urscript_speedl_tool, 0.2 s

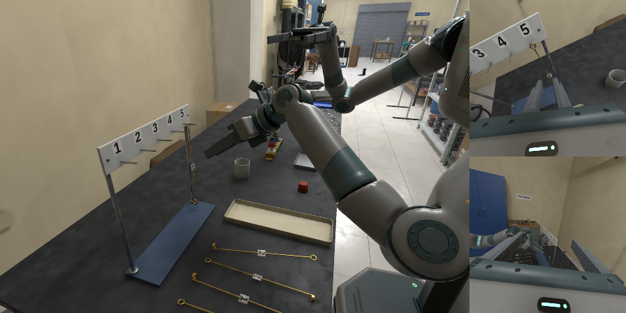R 172 27 904, -69 7 -72, -73 1 69, 128. L -63 298 632, -72 60 34, 54 19 82, 28. Camera 528, -1 44 90, 100 1 0

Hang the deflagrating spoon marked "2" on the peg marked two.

speedl(in_tool([0.001, -0.002, 0.002, 0.00, 0.00, 0.00]), a=5) # right
rq_move(0) # right
speedl(in_tool([-0.157, 0.037, -0.052, -0.23, -0.12, 1.40]), a=5) # left
rq_move(194) # left
